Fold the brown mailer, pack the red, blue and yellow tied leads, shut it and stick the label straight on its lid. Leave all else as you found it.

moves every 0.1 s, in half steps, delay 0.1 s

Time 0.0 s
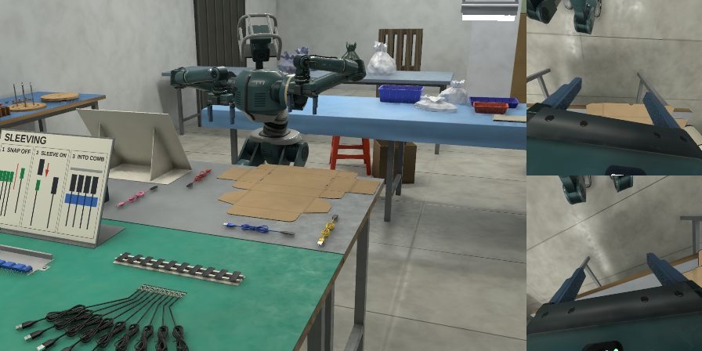C518 R449624834499600499584500446110e396580887 L538610814499600500585501447110e602570853

hold
R500496500 L500496500
R500484500e500484500 L500484500e500484500
R500470500e500468500 L500470500e500468500
R500456500e500458500 L500458500e500458500
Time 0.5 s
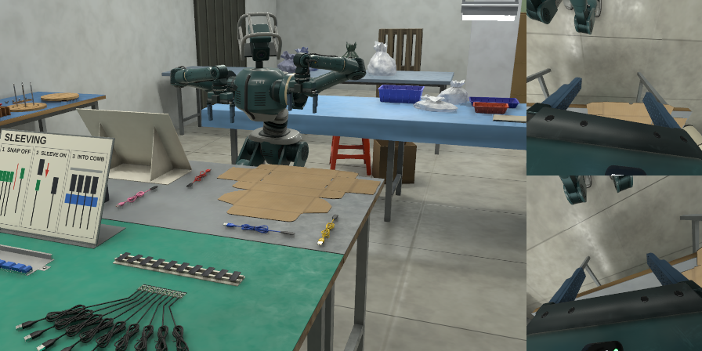C518 R449621834499600499584500446110e397578887 L538608814499600500585501447110e602568853

R500450500e502454501 L500450500e497454501
R500452500e502456501 L500452500e497454501
R500460500e500462500 L500458500e500460500
R500462500e500462500 L500462500e501462498
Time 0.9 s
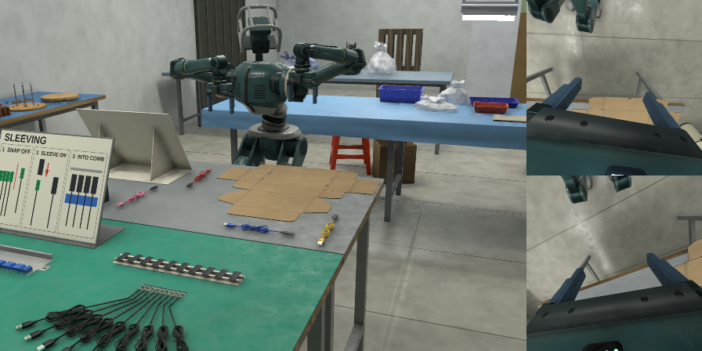C518 R449611834499600499584500446110e397569887 L538597814499600500585500447110e602558853

R500460500e500460500 L500460500e500460500
R500458500e500458500 L500460500e500458500
R500458500e500458500 L500458500e500458500
R500460500e500460500 L500460500e500460500
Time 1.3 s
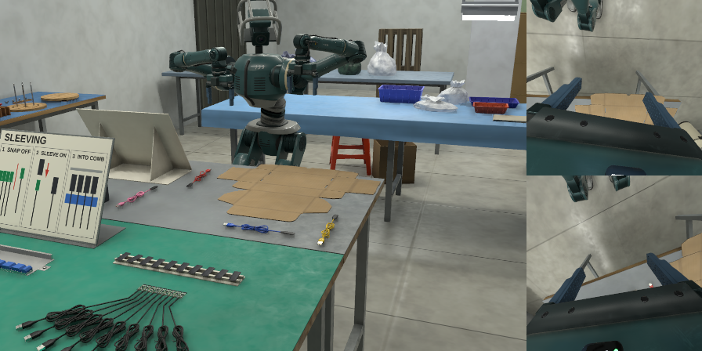C518 R449602834499600499584500446110e397560887 L538588814499600500585501447110e602549853

R500466500e500462500 L500464500e501464498
R500476500e498468499 L500474500e503470497
R500490500
hold
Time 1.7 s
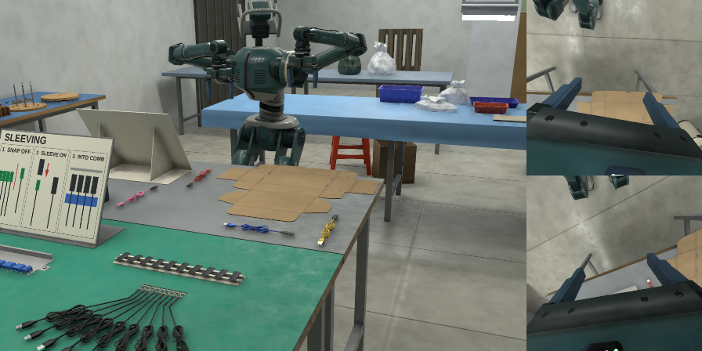C518 R449596834499600499584500446110e397552887 L538582814499600500585501447110e602542853

hold
hold
hold
R500498500
B500502500
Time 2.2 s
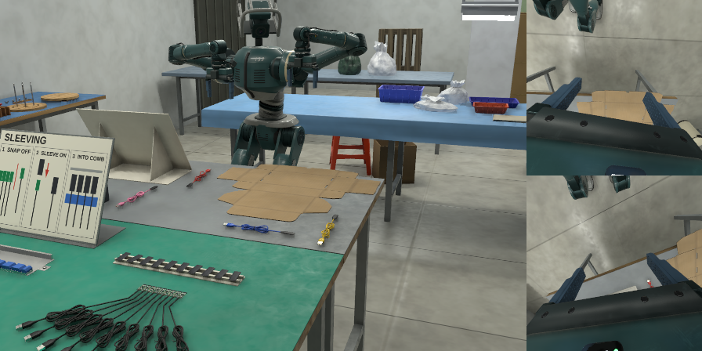C518 R449596834499600499584500446110e397551887 L538582814499600500585501447110e602541853

B501504501
B502507502
B503510503
B504514503
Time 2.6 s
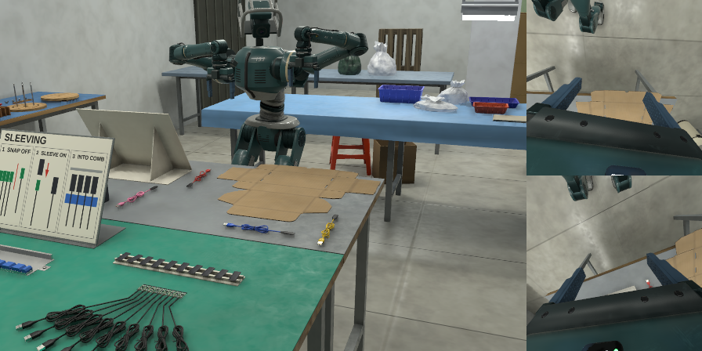C518 R451596833499600499585500447110e398551885 L540582813499600500585500447110e603541852

B505517504
B506519504
B506522505
B506524506
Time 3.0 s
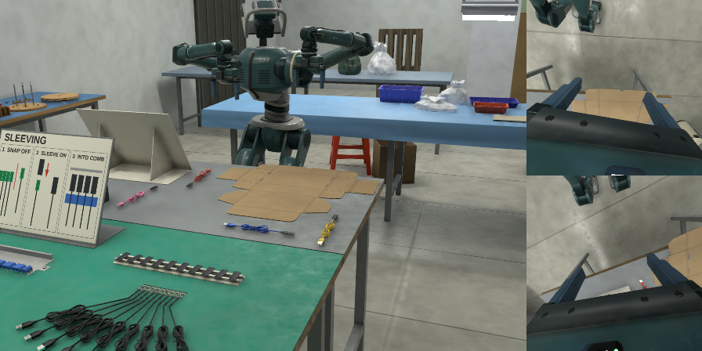C518 R457596825499600499585500448110e405551876 L547582807499600500586501448110e611541846

B507526507
B508529507
B509531507
B509532507
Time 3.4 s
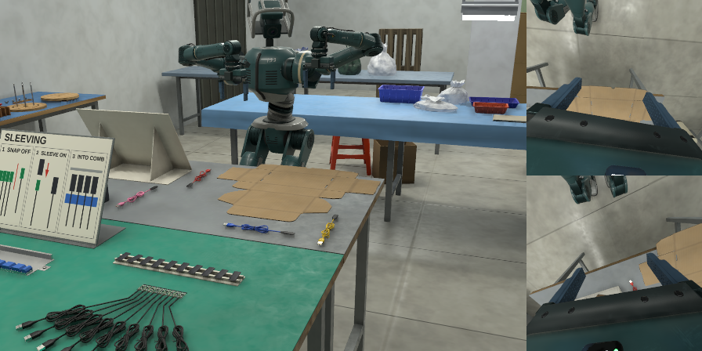C518 R468596816499600499586500449110e415551865 L558582799499600500587500450110e622541839

B509534508
B510536509
B510537509
B511538509
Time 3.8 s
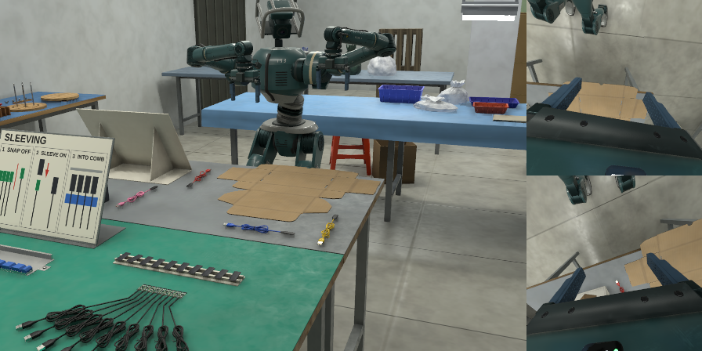C518 R482596803499600499588500452110e428551851 L572582789499600500588501452110e635541831

B511538509
B511539509
B510540509
B510540509
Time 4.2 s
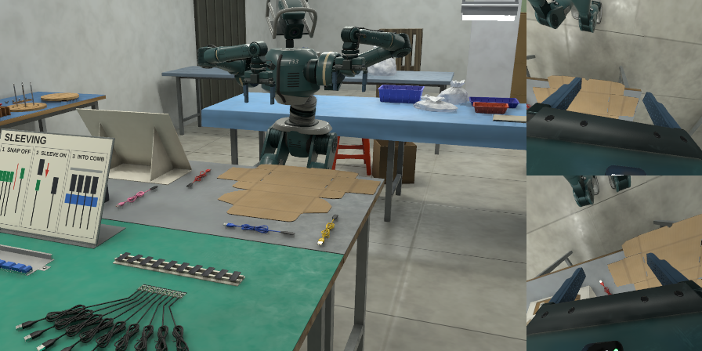C518 R495596792499600499589500454110e438551840 L585582780499600500589501454110e646541824

B511539510
B511538510
B511537509
B510537508
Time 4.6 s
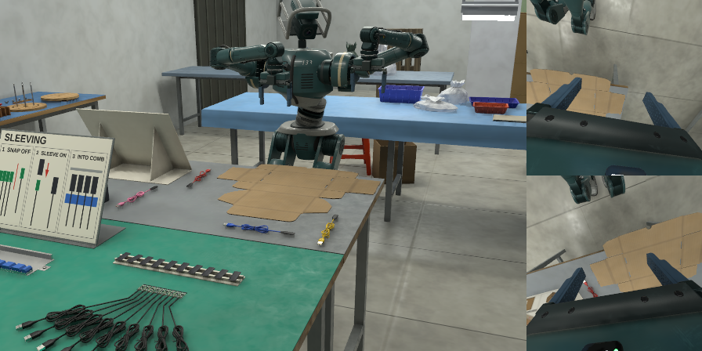C518 R511596778499600499590500456110e453551825 L602582769499600500590501457110e661541815

B510536508
B509535508
B509534508
B509531508
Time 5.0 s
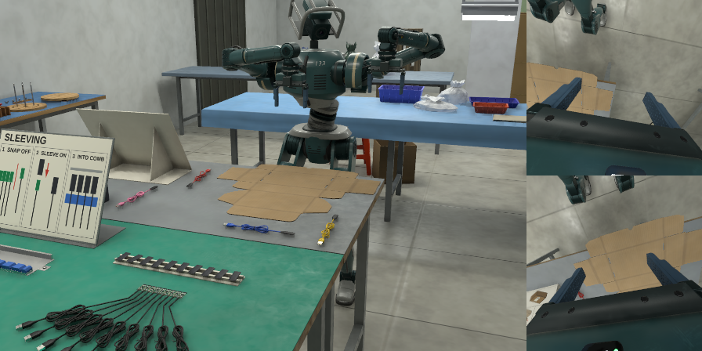C518 R526596767499600499591500459110e467551812 L617582760499600500591501459110e675541807

B508529507
B507526506
B507524506
B506522506
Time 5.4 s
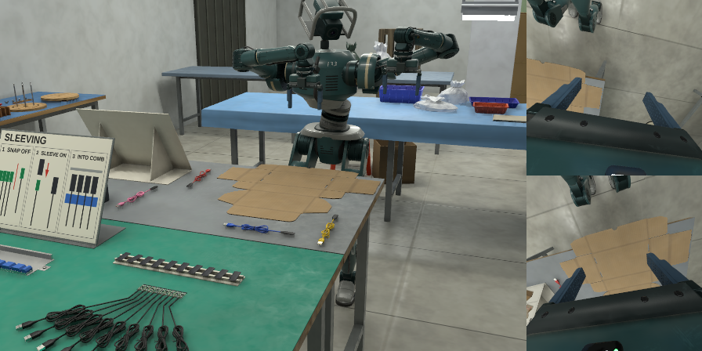C518 R540596757499600499592500461110e480551799 L631582752499600500592501462110e689541800

B505520505
B505517504
B504514503
B503511502
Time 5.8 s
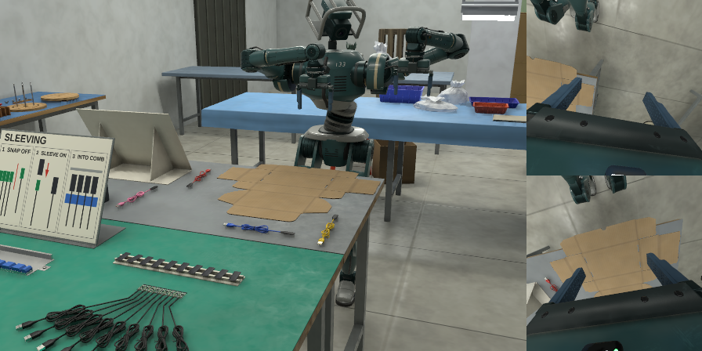C518 R547596752499600499593500462110e486551794 L639582748499600500593501463110e694541797

B502508502
B502505501
hold
hold
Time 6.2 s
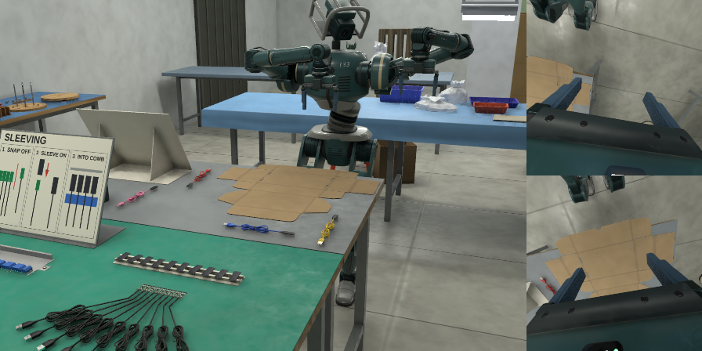C518 R551596749499600499593500463110e490551791 L642582746499600500593501463110e698541795

hold
hold
hold
R490528509492524493500 L500500500500500500460
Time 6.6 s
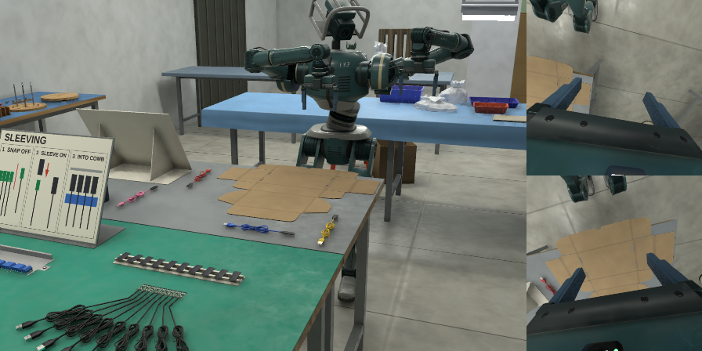C518 R551596749499600499593500463110e490551791 L642582746499600499593501463110e698541795

R480554518483546487500 L500500500500500500460
R473564522480554484500 L497500501500500500460
R475562521478554484500 L500500500500500500460
R475564521478554484500 L500500500500500500460
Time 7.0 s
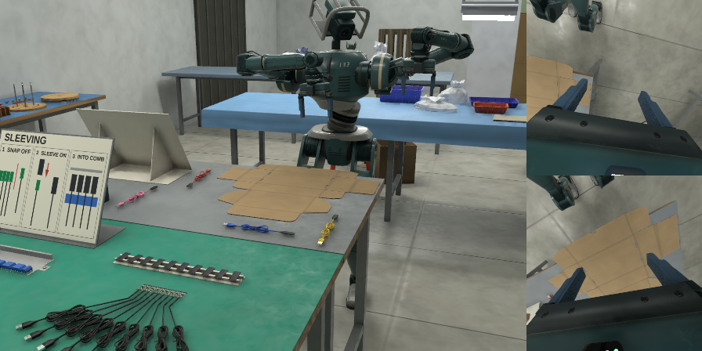C518 R547605752506599488579488440110e479556796 L642582746499600500593501463087e698541795

R475562523480554484500 L500500500500500500460
R473564522481556482500 L500500500500500500460
R471562521481556482460 L500500500500500500460
R471562521480556484460 L500500500500500500460
